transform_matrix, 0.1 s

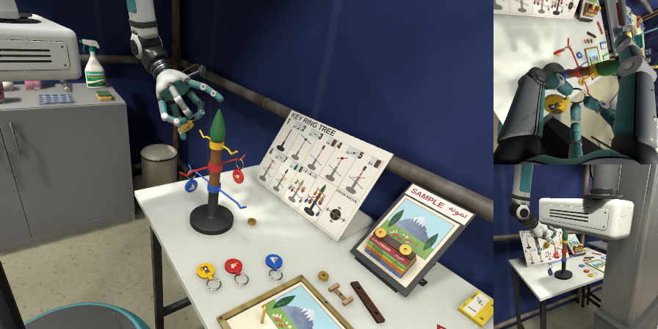R 438 -22 1026, 16 -76 -63, -96 -27 9, 26, tips 0 -21 132, 90 -29 145, 12 17 132, -12 17 132, -94 -31 143. Base. Camera 35 -673 1291, 62 64 -45, 76 -64 11
matrix: 0.237 -0.959 0.155 0.438 -0.595 -0.269 -0.757 -0.022 0.768 0.087 -0.634 1.026; gripper: 0.026; thumb: 0.000 -0.021 0.132; index: 0.090 -0.029 0.145; middle: 0.012 0.017 0.132; ring: -0.012 0.017 0.132; little: -0.094 -0.031 0.143
base: 0.000 0.000 0.000

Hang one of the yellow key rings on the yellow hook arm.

matrix: 0.122 -0.991 0.050 0.436 -0.575 -0.111 -0.810 -0.044 0.809 0.070 -0.584 1.020; gripper: 0.011; thumb: 0.000 -0.013 0.127; middle: 0.009 0.011 0.128; ring: -0.008 0.011 0.127; little: -0.099 -0.033 0.140
